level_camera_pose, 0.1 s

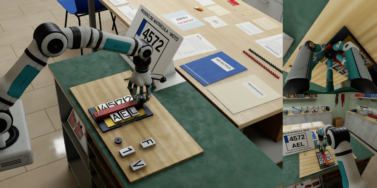R 14 1071 1345, 0 100 0, -95 0 -31, 39, tips 0 -28 146, 26 -8 147, 16 22 146, -16 22 146, -26 -9 147. Base. Camera 1990, 1 62 79, 100 -1 0
R503768586500600500405500469039t500500500i500500500m500500500r500500500l500500500 B500500500

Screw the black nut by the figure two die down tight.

R503768586500600500405500470038t500501500i498501500m499499500r501499500l502501500
